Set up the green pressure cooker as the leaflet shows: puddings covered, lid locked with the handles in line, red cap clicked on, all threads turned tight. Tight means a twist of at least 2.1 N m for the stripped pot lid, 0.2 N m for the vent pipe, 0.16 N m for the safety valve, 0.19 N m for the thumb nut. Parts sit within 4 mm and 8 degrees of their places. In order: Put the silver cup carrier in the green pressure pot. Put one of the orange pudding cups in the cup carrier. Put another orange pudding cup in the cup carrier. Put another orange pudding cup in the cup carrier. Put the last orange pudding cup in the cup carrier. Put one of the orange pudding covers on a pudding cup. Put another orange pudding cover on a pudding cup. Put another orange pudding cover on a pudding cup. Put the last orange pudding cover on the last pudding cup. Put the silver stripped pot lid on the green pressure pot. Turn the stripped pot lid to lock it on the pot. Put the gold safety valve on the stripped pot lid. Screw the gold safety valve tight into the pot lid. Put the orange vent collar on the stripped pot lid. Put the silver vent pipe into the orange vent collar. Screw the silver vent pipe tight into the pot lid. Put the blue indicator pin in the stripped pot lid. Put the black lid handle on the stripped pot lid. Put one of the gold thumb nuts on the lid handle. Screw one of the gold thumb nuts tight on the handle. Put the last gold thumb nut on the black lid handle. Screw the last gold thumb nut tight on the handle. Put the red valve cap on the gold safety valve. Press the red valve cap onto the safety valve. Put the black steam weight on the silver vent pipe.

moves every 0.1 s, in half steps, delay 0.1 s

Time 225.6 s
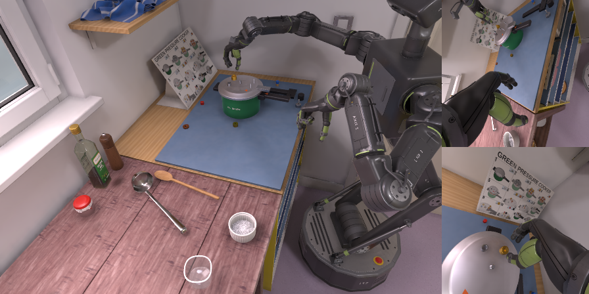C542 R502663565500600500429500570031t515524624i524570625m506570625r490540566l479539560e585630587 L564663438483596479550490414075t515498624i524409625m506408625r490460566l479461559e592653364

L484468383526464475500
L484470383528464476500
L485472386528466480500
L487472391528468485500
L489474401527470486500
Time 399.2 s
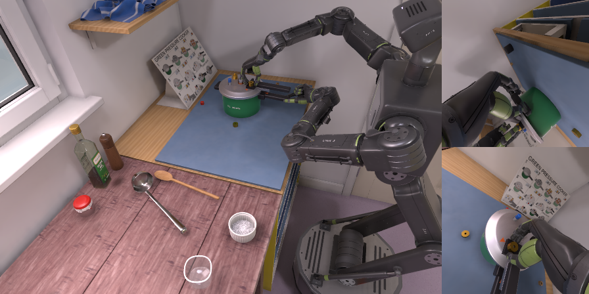C542 R521674545500600501415500553030t515524624i524569625m506569626r490541566l479539559e614618558 L561692530411530533458473413023t515473624i524436625m506433625r490457556l478458551e552674432

R504498497
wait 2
Ri500499500m500498500
Rt500511500i500489500m500488500
Rm500489500
Rt500510500i500494500m500494499
R502498496t500506498i499496498m500496497
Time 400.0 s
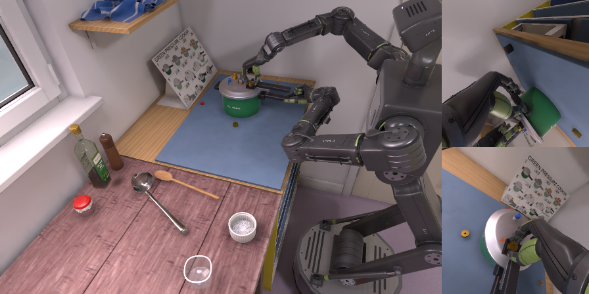C542 R521674545500600501415500553018t515529625i524563626m506562627r490541566l479539559e615618558 L561692530411530533458473413023t515473624i524436625m506433625r490457556l478458551e552674432

Rt502518493i498490496m499490495r500500498l500500498
Rt503528488i497485494m499485493r500500497
R502498496500518500500t504530487i497484494m499484493l501500497
R502498496500544500500t504530487i497483494r500500497
R501498498500560500500t504530487r500500497l501501498
R501498498500564500500l500500498e455488469 Lt498488496
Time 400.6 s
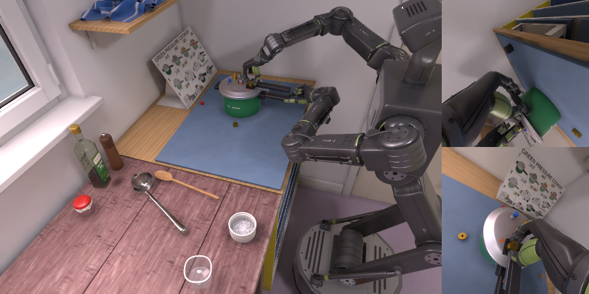C542 R521675545500600500425500566015t515532624i524562625m506561625r490541563l479539556e612617556 L561692531411530533459472413023t515473624i524436625m506433625r490457556l478458551e552674432

R501498498500564500500r500500497l500500498
R503498499500564500500
R503498499500564500500t505528488i497485494r500501497l500501498 Lt499490498i500502500m500509497
R503498499500564500500e451500460 Lt499492498i500501500m500508497
R503496499500548500500t505527489i497486495m499487494r500501498l500501498 Lm500509497
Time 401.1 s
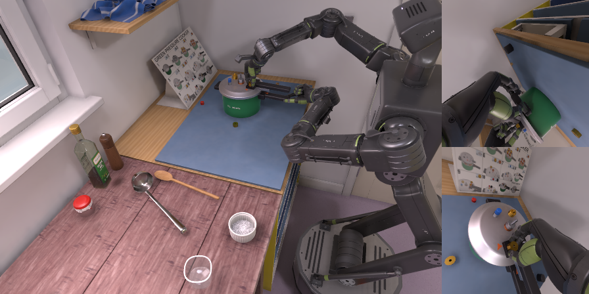C542 R521675545500600500470500595015t514531624i524561625m506561625r490540559l479540554e599616548 L561692530411530533458473413023t515473624i524436625m506433625r490457556l478458551e552675433

hold
Rt506527489i497487495r499501498
hold
Rt507527489r499501499l500501499
R503496499501510498500
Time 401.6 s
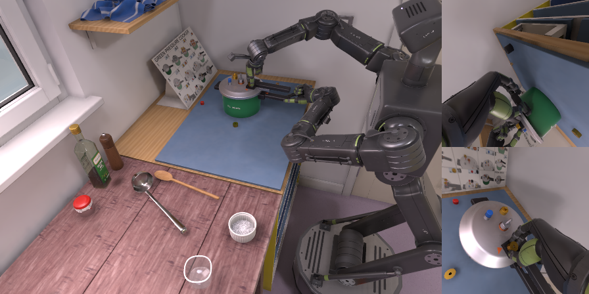C542 R521675545500600499497501600015t513531624i524561625m506561625r490542556l479541552e595616544 L561692531411530533458473413024t515473624i524436625m506433625r490457556l478458551e553674433

R503496499501522498500
R501498498500530500500
R503498499500532500500
R503496499500524500500
hold
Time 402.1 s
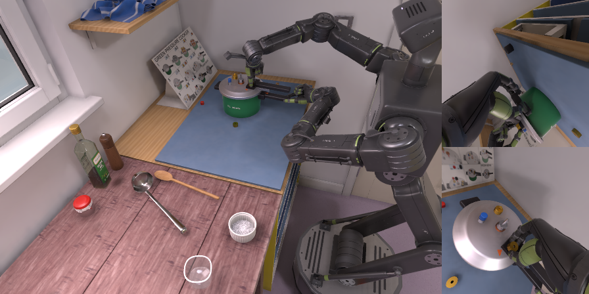C542 R521675545500600499514501599015t513530624i524561625m506560625r490542556l478542551e591617540 L561692530411530533458473413024t515473624i524436625m506433625r490457556l478458551e552674433

hold
R503496499502514501500t507529488r500501500
R503496499502528501500
R503496499500532500500
R503496499500530500500
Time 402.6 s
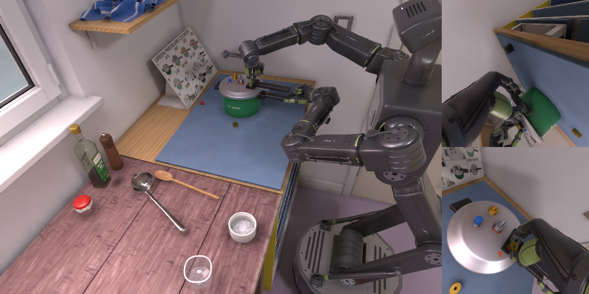C542 R521675545500600500531500595015t513530624i524561625m506561625r490543556l478542551e588618538 L561692530411530533458473413024t515473624i524436625m506433625r490457556l478458551e553674433

R504496500500518500500
Rt510529488i498487495m500487494
R504496500500502500500
hold
R503496499t508522493i498490497m499490496
R503496499500498500500t503508498i499497499m499496499
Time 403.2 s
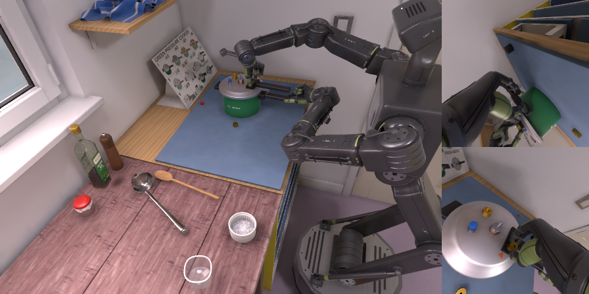C542 R521675545500600499544501590015t512530624i524560625m507561625r490543556l478542551e586620535 L561692530411530533458473413024t515473624i524436625m506433625r490457556l478458551e553674433

R503496499500496500500t500499500i500501500m500501500
R503496499500496500500t500497500i500503500m500503500e501494498
R503498499502494501500t500496500i500505500m500505500
R502498496502492501500t502495500i499508500m500508500r500498503l500498504
R502498496500486500500t503496500i499506500m500506500r500499503l500499503
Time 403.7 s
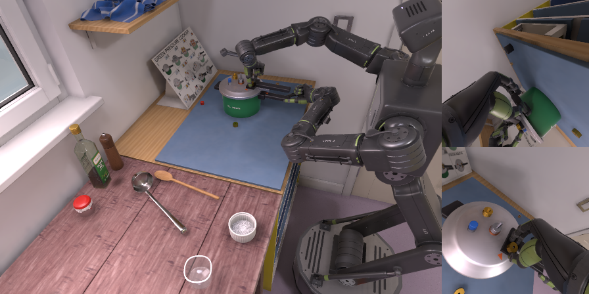C542 R521675546500600500541500591022t512526624i525563625m506564625r490543556l478542551e586618536 L561692531411530533458473413024t515473624i524436625m506433625r490457556l478458551e553674433

R500496496500456500500t503499500r500498507l501498506
R500496496500424500500m500502500r500500504l501500503
R502496496500412500500r500500504l500500503e560486554
R502498496500410500500t500501500r500500502l500500502
R503498495500410500500m500499500r500500502e566496551
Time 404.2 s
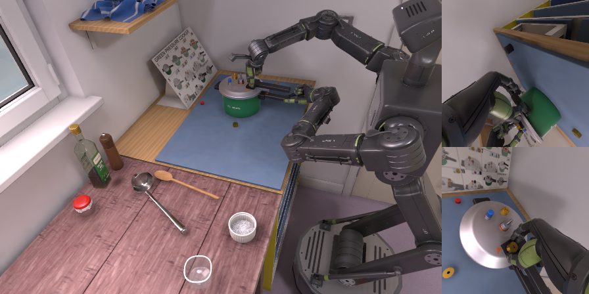C542 R521675546500600500484500599031t515524624i524569625m506570625r490541563l478540557e596616545 L561692531411530533458473413024t515473624i524436625m506433625r490457556l478458551e553674433

R503496495499408502500r500500502
R503498495500408500500l501500501
R502496496500416500500r500499501
R502496496499448502500r500499501
Rl500499501
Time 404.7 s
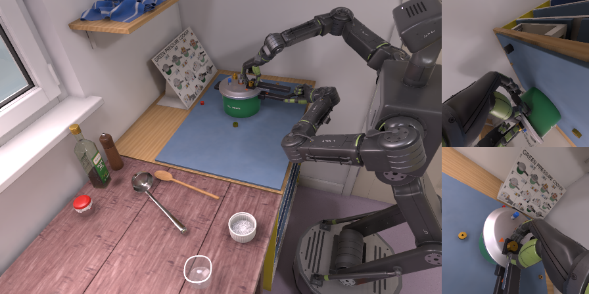C542 R521674545500600501417500556030t515524624i524569625m506569625r490541566l479540559e613618557 L561692531411530533458473413024t515473624i524436625m506433625r490457556l478458551e552675432

R500498496500498500500 Lt500491498
hold
hold
Rt500505500i500495500m500494500
Rt500511500i500489500m500489500 Lt500490498i499502499
Rt500509500i500492500m500492500 Lt500491498
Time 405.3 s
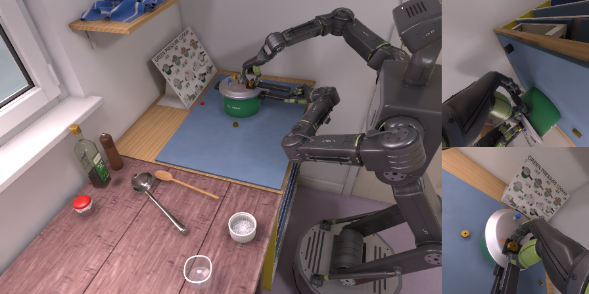C542 R521675545500600500416500553028t515525624i524568625m506568625r490540566l478539560e615619558 L561692531411530533458473413024t515473624i524436625m506433625r490457556l478458551e552675432

Rt501507498i499498499m500497498r500500499l501501499
Rt502519493i498495497m500492495r500500497l501501498 Lt500490498
Rt504530487i498488495m499487493l501500497 Lt500489498m499510497
R501496498500502500500t503530487i498487495m499486493r500500497l501500497 Lt500487497i499503499
R499496497500520500500t503530487i498485495m499484493r500500497e487490491
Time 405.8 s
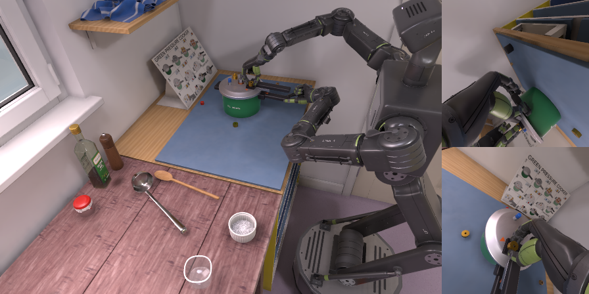C542 R521675545500600500416500554016t515532624i523563624m506563625r490540564l479539558e615619558 L561692530411530533458473413023t515473624i524436625m506433625r490457556l478458551e552675432

R499496497500538500500r500500497l500500498 Lt500488497m500511496
R498496499500544500500i498486495r500500497l500500498
R498496499500546500500r500500497l500500498
R500496500502548501500
R502496501503544499500t509530487i498489496r500501497l500501498e466490474
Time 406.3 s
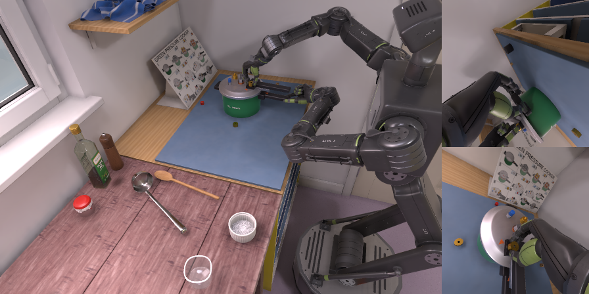C542 R521675545500600499436500577014t510532623i523560624m506563625r490540560l479539554e608617554 L561692530411530533458473413023t515473624i524436625m506433625r490457556l478458551e552674432

R502496501501528498500t512530487
hold
Rt514530487m500483492r500501499l500501499
hold
Rt512523491i498492497m499487494
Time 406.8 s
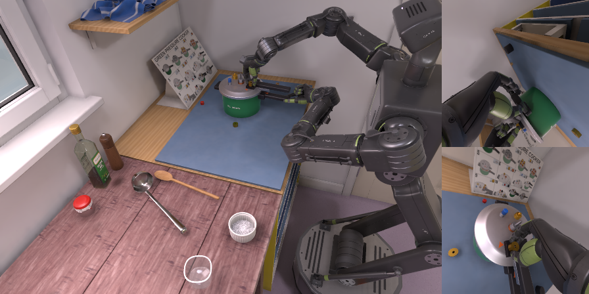C542 R520675545500600500453500588013t508533623i524559624m506563625r490541557l478541552e604616551 L561692530411530533458473413023t515473624i524436625m506433625r490457556l478458551e553674433

R503496499500498500500t504508498i499497499m499495498
R503496499500496500500t499499500i500501500m499501500r500499500l500499501
R503496499500496500500t499497500i500503500m500503500
R503496499500496500500t500496500i500505500m500505500
R503496499500494500500t504493500i500509500m500507500r500500504l500500502
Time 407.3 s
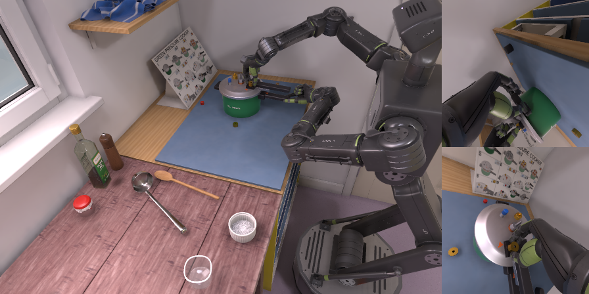C542 R520675545500600500451500587018t507530623i525561624m506564625r490541557l478540552e604616551 L561692530411530533458473413023t515473624i524436625m506433625r490457556l478458551e552674433

R502496496500488500500t506494501i499509501m500504500r500499504l501500503
R502498496500468500500t506497501i499504501r500500507l501499503
R502498496500450500500l501498503
R504498497500442500500l501498503e539512526
R503498495500444500500t501501500r500500502
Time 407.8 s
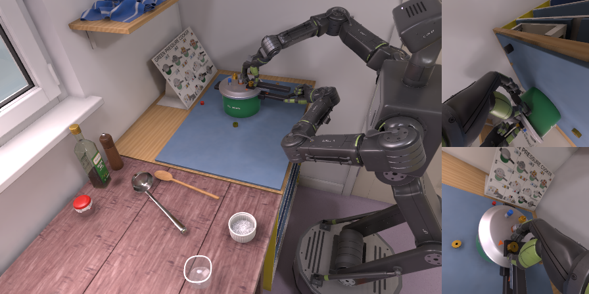C542 R521675545500600500432500574031t514523624i524570625m506570625r491540564l479539556e609617555 L561692530411530533458473413023t515473624i524436625m506433625r490457556l478458551e552674433

R503496495500466500500
R502496496l500501501
hold
hold
Rt500506500i500495500m501495500l500500501
